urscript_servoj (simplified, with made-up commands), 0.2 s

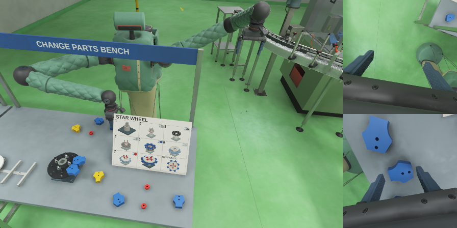R joints 98 38 -103 128 -90 79 4, 567 -50 47, 0 0 -100, 100 -8 0, 70. L joints 35 119 -11 98 119 -112 2, 418 739 514, 0 0 -100, 0 -100 0, 110. Torso joints 582. Base. Camera 1503 354 970, -75 -2 -66, -5 100 3
right: servoj([1.7175, 0.6581, -1.8013, 2.2296, -1.5711, 1.3828, 0.0661])
right: rq_move(92)
left: servoj([0.6099, 2.0814, -0.1840, 1.7095, 2.0838, -1.9480, 0.0340])
left: rq_move(0)
set_torso([0.582])
set_base([0.000, 0.000, 0.0000])

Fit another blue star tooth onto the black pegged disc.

right: servoj([1.7121, 0.6583, -1.8048, 2.2284, -1.5784, 1.3800, 0.0658])
set_base([0.000, 0.000, 0.0001])
